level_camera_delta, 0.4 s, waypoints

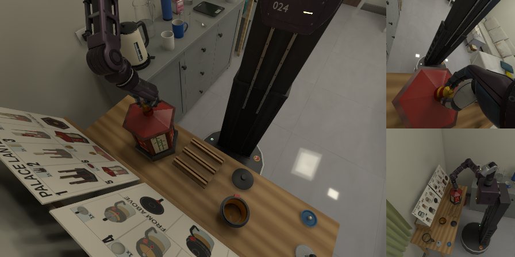R -152 472 397, -20 98 -5, 95 21 24, 23, tips 12 20 104, 20 54 106, 5 55 105, -8 34 49, -18 33 44. Base. Camera 732, 1 84 54, 100 -1 0

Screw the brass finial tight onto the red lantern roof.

R500501500500607500485t502509498i499494498m500496499r500501499l500500499 B500500500
